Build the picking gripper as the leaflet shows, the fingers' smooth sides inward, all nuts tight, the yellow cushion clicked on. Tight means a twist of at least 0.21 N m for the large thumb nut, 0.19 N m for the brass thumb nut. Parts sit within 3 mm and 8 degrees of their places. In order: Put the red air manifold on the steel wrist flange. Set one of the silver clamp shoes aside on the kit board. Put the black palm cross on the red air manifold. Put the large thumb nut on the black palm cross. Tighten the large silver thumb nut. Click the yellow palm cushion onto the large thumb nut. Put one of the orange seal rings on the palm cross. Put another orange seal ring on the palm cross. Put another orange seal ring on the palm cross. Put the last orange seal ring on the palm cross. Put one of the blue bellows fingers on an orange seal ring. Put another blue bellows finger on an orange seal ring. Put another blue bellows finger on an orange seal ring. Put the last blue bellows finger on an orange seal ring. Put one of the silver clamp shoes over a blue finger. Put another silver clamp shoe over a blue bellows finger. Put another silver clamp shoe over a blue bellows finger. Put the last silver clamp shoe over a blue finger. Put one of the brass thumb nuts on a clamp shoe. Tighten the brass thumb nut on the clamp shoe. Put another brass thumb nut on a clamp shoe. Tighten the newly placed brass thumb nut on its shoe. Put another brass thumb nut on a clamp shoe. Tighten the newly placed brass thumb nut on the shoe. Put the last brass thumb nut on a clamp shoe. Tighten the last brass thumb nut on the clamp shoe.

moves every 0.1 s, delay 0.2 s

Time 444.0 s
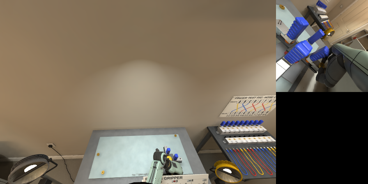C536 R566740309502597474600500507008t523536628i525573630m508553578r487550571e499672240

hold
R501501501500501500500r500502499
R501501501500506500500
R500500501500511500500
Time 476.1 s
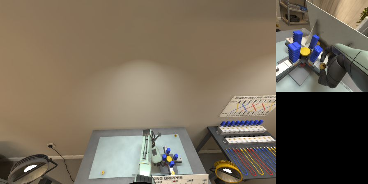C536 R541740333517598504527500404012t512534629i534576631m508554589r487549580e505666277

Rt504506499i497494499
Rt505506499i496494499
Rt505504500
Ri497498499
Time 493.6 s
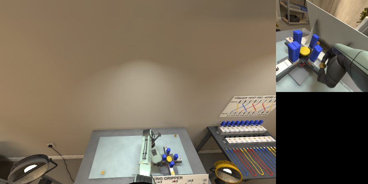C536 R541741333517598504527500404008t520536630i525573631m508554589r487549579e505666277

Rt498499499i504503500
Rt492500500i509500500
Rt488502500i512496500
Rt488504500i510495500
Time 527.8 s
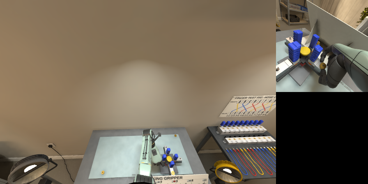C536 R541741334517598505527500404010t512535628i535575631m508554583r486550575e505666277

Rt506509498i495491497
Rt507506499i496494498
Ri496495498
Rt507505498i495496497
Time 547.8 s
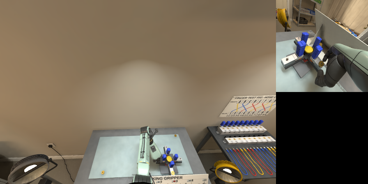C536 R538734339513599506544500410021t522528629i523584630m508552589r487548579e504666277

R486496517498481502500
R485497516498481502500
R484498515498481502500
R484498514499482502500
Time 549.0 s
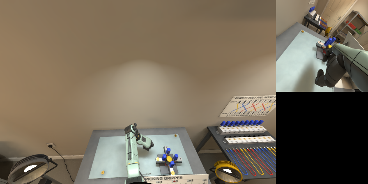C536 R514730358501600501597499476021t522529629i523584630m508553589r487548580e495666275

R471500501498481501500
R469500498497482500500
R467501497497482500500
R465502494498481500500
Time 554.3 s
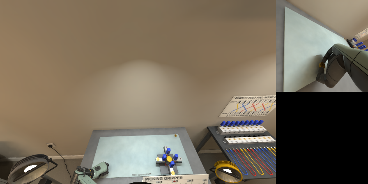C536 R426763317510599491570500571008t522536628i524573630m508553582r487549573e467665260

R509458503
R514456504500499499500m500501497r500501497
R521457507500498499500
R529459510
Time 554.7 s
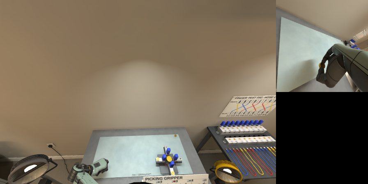C536 R429746319510599491570500572008t522536629i524573630m508553577r487550570e475668256

R537464512499498499500r500501499
R543470514500497499500
R548476515500497499500
R550481514500497499500
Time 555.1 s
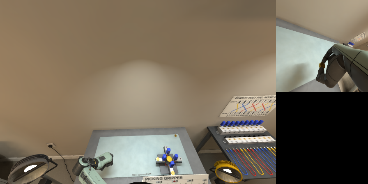C536 R442729323510599490567500574008t522536629i524573630m508554576r486551568e486671251

R551485514500497499500
R552487513501497499500
R553490512501497499500
R554492512501497499500
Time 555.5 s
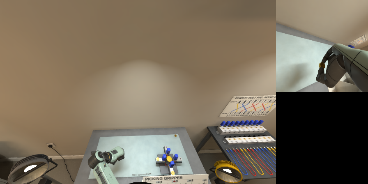C536 R464721329510599490564501577008t522536629i524573630m508554576r486551567e496672244

R554493511501497499500
R554494510501497499500
R554496509501497499500
R554497507501497498500
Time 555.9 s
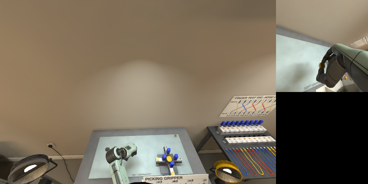C536 R487717334510599491560501580008t522536629i524573630m508554576r486551567e502672236

R553497507501497498500
R552498506501497499500
R552498505501497499500
R552498503501497499500
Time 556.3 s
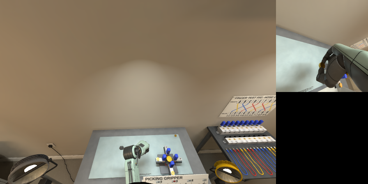C536 R510716338511599492556501583008t522536629i524573630m508554576r486551567e501672231

R551499503501497499500
R552500502501497498500
R553501501500497498500
R554501500500497499500
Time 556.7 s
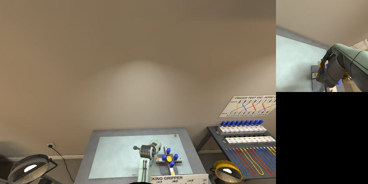C536 R533715339511599493552501586008t522536629i524573630m508554576r486551567e498672231

R555501499501497499500
R556503497501497499500
R556504496500497499500
R555505496500497499500
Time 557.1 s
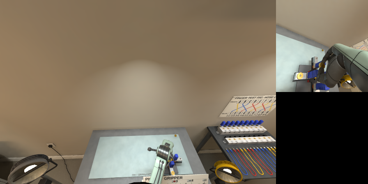C536 R556715339512599494547500588008t522536629i524573630m508554576r486551567e498672238

R554508495500497499500
R552514493500497499500
R545521493500498499500
R528531496500499499500
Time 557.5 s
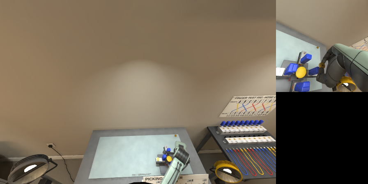C536 R580719337512599494543500590008t522536629i524573630m508554576r486551567e505672247

R511536498
R501531499
R499522500
R499511500
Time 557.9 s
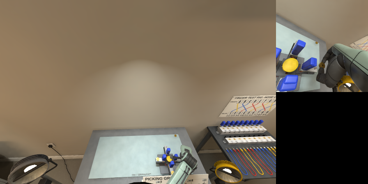C536 R591732335512599494541500591008t522536629i524573630m508554576r486551567e511671251

R499503500
hold
hold
hold
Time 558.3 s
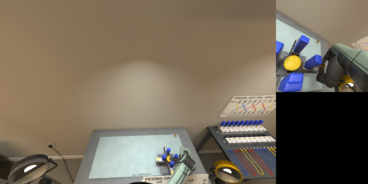C536 R590736335513599494541500591008t522536629i524573630m508554576r486551567e511671251

hold
R500501500
R499503499500500499500
R499504499
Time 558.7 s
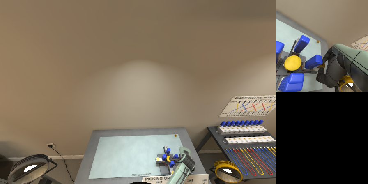C536 R591736335513599494541500591008t522536629i524573630m508554576r486551567e511671251

R499504500
R500504501
R500505500
R500505500
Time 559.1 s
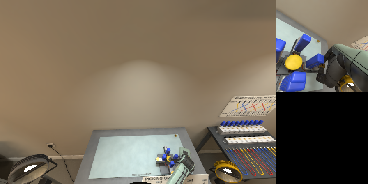C536 R590738335514599494541499591008t522536629i524573630m508554576r486551567e511671251

R500504500
hold
hold
Rt501503499i501495498
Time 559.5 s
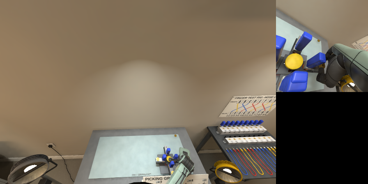C536 R590740335514599494541499591008t522536629i524573630m508554576r486551567e511671251

Rt500501500i500499500
Rt500499500i500501500
hold
Rt500499500
Rt500499500i500501500
Rt500496501i499503500
Rt501493500i499507499m500499504r500498504
Rt500496499m500500507r500497507
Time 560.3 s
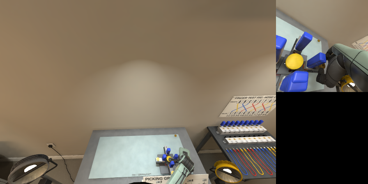C536 R590740335514599494541499591011t522534629i524575631m508554576r486551567e511671251

Rt500500499m500500507r500497508
Ri500501501m500500507r500499507
R500500500501497501500m500499506r500500505
R500500500501495502500i500499500m500499505
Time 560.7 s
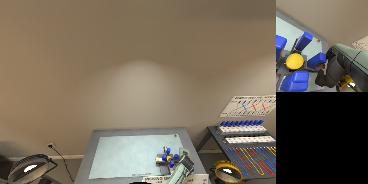C536 R590740335514599494541499591019t522529629i523582630m508553583r487548574e511671251

R501500500501493503500r500500502
R501500501502490504500
R501500500501488506500
R501500500501487506500
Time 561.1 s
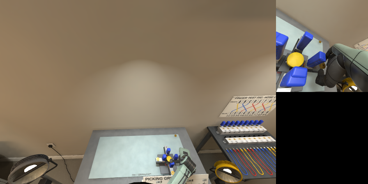C536 R590740335512599496535499594017t522531629i523582630m508552589r487548579e513671252

R501500501501488505500
R501500501501490505500
R500500500500493504500
R500500500500496502500
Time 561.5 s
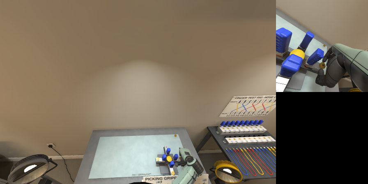C536 R590740335504600500517500599017t522531629i523581630m508552589r487548580e519670255

R500500500500498501500
hold
hold
hold
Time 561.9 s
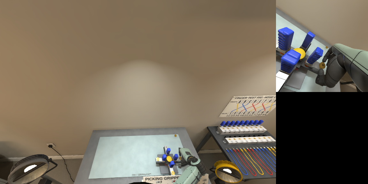C536 R590740335500600500509500600017t522531629i523581630m508552589r487548580e522669256

hold
Rt500502500i500498500
Rt500505500i500495500
hold
Ri500495500
Rt500497500i500495500
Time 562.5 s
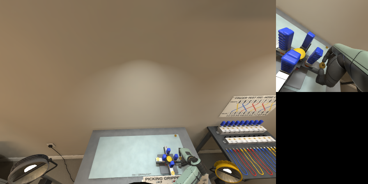C536 R590740335500600500509500600012t522534629i523578630m508552589r487548580e522669257

Ri501495500
Rt500500499i500499499
Rt501503499i501499498m500500497r500500497
Rm500500496r500500496
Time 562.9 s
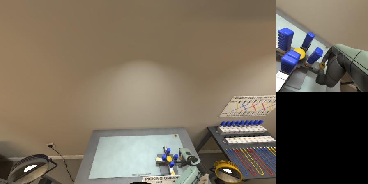C536 R590740336500600500509500600012t522532629i524574631m508552589r487548580e522668256

Rt500503499i500498499
Rt500502500m500500496r500500496
Ri500497500m500500496
Rr500501497
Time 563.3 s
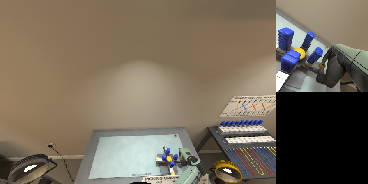C536 R590740335500600500509500600010t522535628i524575630m508552585r487548576e522669257

Rm500501497r500501498
R500500500
hold
hold
hold
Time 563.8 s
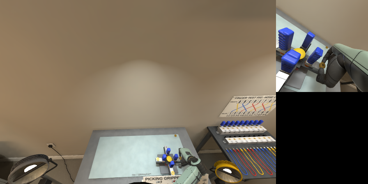C536 R590740335500600500509500600010t522535629i524575631m508553580r487549572e522669257

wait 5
Rt500503499m500500501r500500501
Rt500499500i500503500m500500502r500500502
Rt500497500i501505500m500500503r500500503
Rt496498500i504504500m500500504r500500503
Rt490500500i509500500r500499503
Rt486503500i512496500m500500503
Rt488504500i511494500r500500502
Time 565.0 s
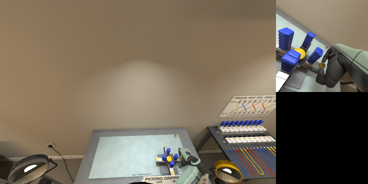C536 R590740335500600500509500600014t521533629i525579631m508553583r487549575e522669257

Rt494505500i505494500m500500502r500500502
Rt501506499i500494499
Rt504507499i496494498
Rt505505500i496495499m500501501r500500501
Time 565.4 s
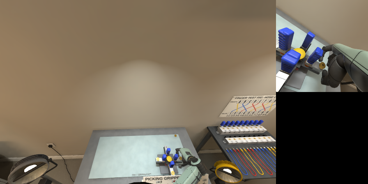C536 R590740335500600500509500600007t506537629i539574631m508553586r487549578e522669257

Rt504502500
Rt505501499i497498499
Rt506501499i496499499m500500501
Rt507500499i495499498r500500501
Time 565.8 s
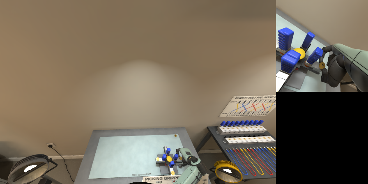C536 R590740335500600500509500600002t510541629i536570631m508554588r487548579e522669257

Rt507500499i494499498
Rt508501499i494499499
Rt508502499i494498499
Rt507502499i496497499
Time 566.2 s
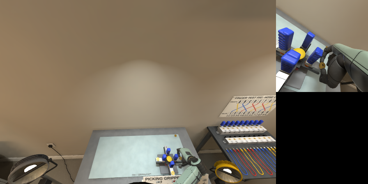C536 R590740335500600500509500600006t514538629i531573631m508554589r487548580e522668257

Rt504498499i497500499
Ri499503499
Rt502497499i500505499
Rt499498500i502504500
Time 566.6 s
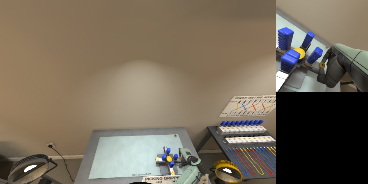C536 R590740335500600500509500600010t521535629i524575631m508554589r487548580e522668257

Rt493499500i507501500
Rt487502500i511497500
Rt486504500i512494500
Rt491505500i507494500
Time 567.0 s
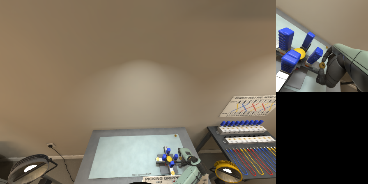C536 R590740335500600500509500600015t519533629i527579631m508554589r487548580e523669257

Rt499505500i502494500
Rt503506499i497494499
Rt505506499i496494499
Rt504503500
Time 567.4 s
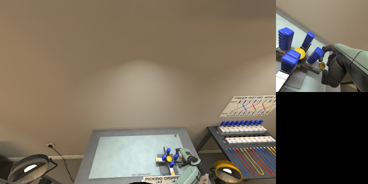C536 R590740335500600500509500600006t506538629i538572631m508554589r487548580e522669257

Rt504502500i497498499
Rt505501499i496499498
Rt506500499i495499499
Rt508500499i495499499
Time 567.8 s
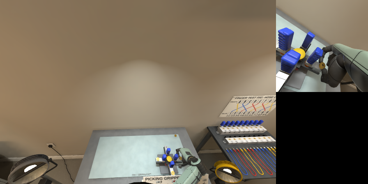C536 R590740335500600500509500600002t510540629i535570631m508554589r487548580e522669257

Rt508501499i494499499
Rt508502498i494498498
Rt507502498i495497498
Rt506502498i497497498
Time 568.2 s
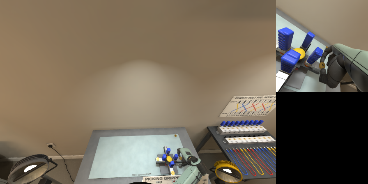C536 R590740335500600500509500600007t515537629i529573631m508554589r487548580e522668257

Rt503498500i499502500
Rt502496500i500505500
Rt500497500i501504500
Rt496498500i505502500
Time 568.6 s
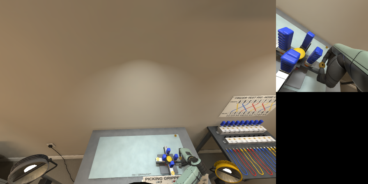C536 R590740335500600500509500600009t521536629i524575631m508554589r487548580e522668257

Rt490501500i510498500
Rt486503500i512495500
Rt489505500i509494500
Rt495505499i504494499
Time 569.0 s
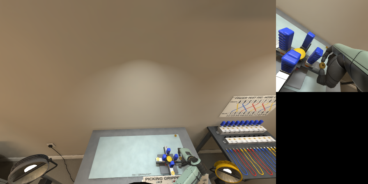C536 R590740335500600500509500600014t517533629i530579631m508554589r487548580e523669257

Rt502506499i499494499
Rt504506499i496494498
Rt504504500i496496499
Rt504502500
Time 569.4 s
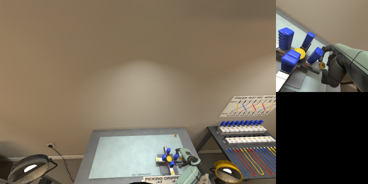C536 R590740335500600500509500600004t507539628i538571630m508554589r487548580e522669257

Rt505501499i497498499
Rt506501499i496499499
Rt507500499i494499498
Rt508501499i494499498
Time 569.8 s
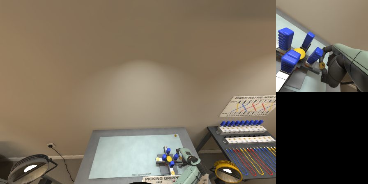C536 R590740335500600500509500600003t510540629i535571631m508554589r487548580e522669257

Rt508501499i494498498
Rt508502499i495497499
Ri496497499
Rt503498500i497501500
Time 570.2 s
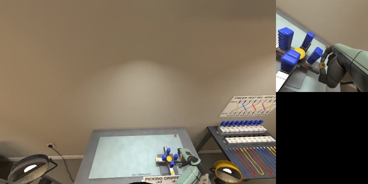C536 R590740335500600500509500600007t517537629i528574631m508554589r487548580e522668257

Rt502497499i499504499
Rt501497499i500505499
Rt498498500i504503500
Rt492500500i509500500
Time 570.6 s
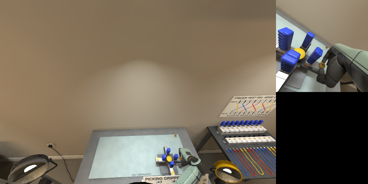C536 R590740335500600500509500600011t521535629i523576631m508554589r487548580e523668257

Rt487502500i512496500
Rt487504500i511494500
Rt493505500i506494500
Rt499506500i500494500
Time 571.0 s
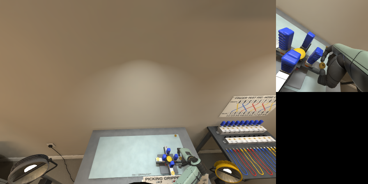C536 R590740335500600500509500600013t514534629i533578631m508554589r487548580e522669257

Rt503507499i496494499
Rt504506499i496494499
Rt504503500i497497499
Rt505501500i497498499
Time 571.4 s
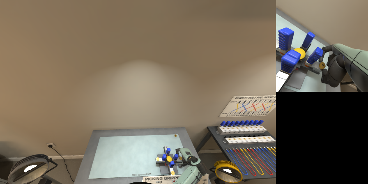C536 R590740335500600500509500600002t508540629i537570631m508554589r487548580e522669257

Rt506500499i496498498
Rt507500499i495499498
Rt507500499i494499498
Rt508501498i494499498
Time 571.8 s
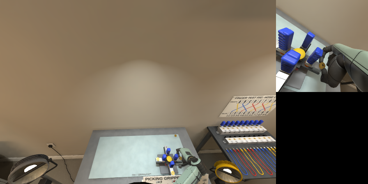C536 R590740335500600500509500600004t511540629i534571631m508554589r487548580e523669257

Rt508502499i495498499
Rt507502499i496497499
hold
Rt502498499i498502499
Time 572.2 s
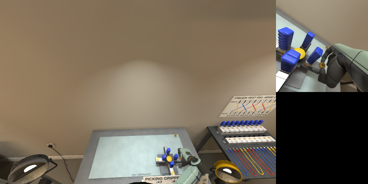C536 R590740335500600500509500600008t519537629i527574631m508554589r487548580e522668257

Rt501496499i499505499
Rt499497500i501505500
Rt494499500i506502500
Rt489501500i511498500
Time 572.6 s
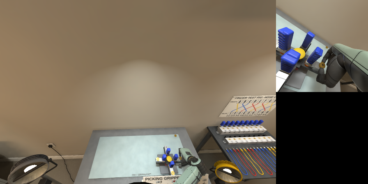C536 R590740335500600500509500600012t522534628i524577631m508554589r487548580e522668257

Rt487503500i513495500
Rt490504500i508494500
Rt496505500i502494500
Rt502507500i498494499
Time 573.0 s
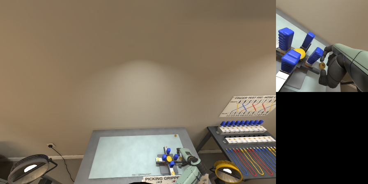C536 R590740335500600500509500600012t511534629i535577631m508554589r487548580e522669257

Rt504507499i496494498
Rt505504500i497496499
Ri497497499
Rt505501499i497498499
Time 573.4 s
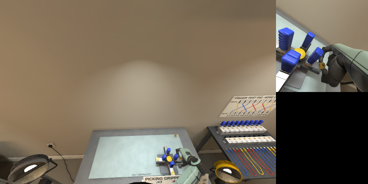C536 R590740335500600500509500600001t509541629i536570630m508554589r487548580e523669257

Rt506500499i495499499
Rt507500499i494499499
Rt508500498i494499498
Rt508501498i495499498
